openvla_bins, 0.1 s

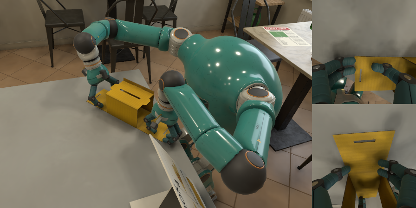R -187 -15 947, 24 82 52, 54 -56 63, 60, tips 0 -39 137, 12 38 138, -12 38 139. L 13 111 846, -14 73 67, -84 -45 32, 32, tips 0 24 130, 12 -25 131, -12 -25 131. Base. Camera 639, 8 -75 -66

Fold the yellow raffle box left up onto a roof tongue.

128 128 128 128 128 128 122 128 128 128 128 128 128 128 128 128 128 128 128 128 128 128 58 128 128 128 128 130 127 128 130 128 128 128 128
